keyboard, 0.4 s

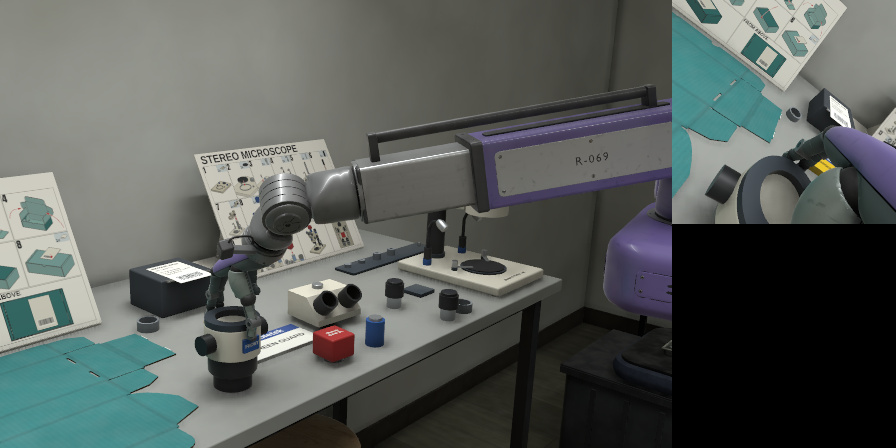R -146 425 1068, 0 100 0, -64 0 77, 86, tips 15 -3 122, 24 101 120, 6 96 123, -9 32 78, -18 33 70. Base. Camera 530, 1 24 97, 100 -3 0

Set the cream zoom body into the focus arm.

> x20 thumb 1 32 -1 index -1 -15 3 middle 1 -16 -1 ring 0 -1 -5 little 2 -2 -6
